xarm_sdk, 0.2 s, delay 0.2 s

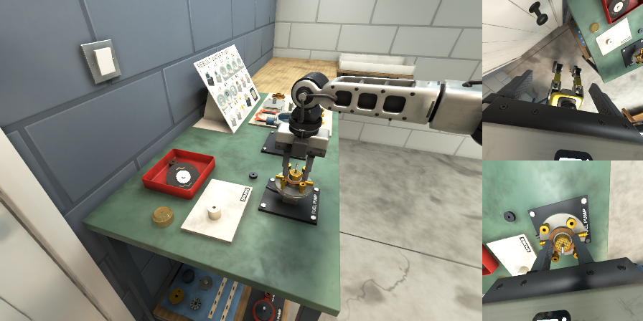R 462 -349 101, 0 0 -100, -70 -72 0, 40. L 380 136 457, 0 0 -100, 0 -100 0, 110. Base. Head -25 36. Camera 119 -37 460, 73 -34 -59, -42 -91 0
right.set_servo_cartesian([461.7, -348.6, 101.1, 180.0, 0.0, -44.2])
right.set_gripper_position(311)
left.set_servo_cartesian([380.4, 135.7, 457.4, 180.0, -0.1, 0.0])
left.set_gripper_position(850)
base.move(0.0, 0.0, 0.0)
head.move(-25.0, 36.0)

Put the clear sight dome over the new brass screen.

right.set_servo_cartesian([462.3, -347.2, 136.7, 180.1, 0.0, -44.2])
left.set_servo_cartesian([380.3, 135.7, 457.4, 180.0, -0.1, 0.0])
base.move(-0.1, 0.0, 0.0)
